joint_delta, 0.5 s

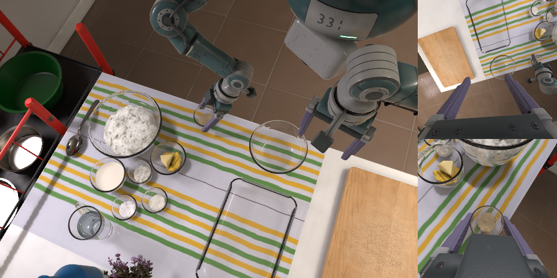R joints 60 45 -122 115 -152 83 -24, 243 -273 35, 24 -42 -88, -87 -50 0, 69. L joints 91 16 -65 89 -90 113 61, 344 50 354, 2 -3 -100, -20 -98 2, 80. Torso joints 613. Camera 633 -16 970, -32 -21 -92, -38 92 -8

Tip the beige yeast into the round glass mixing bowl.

R562557538626528543510495 L500500500500500500499500
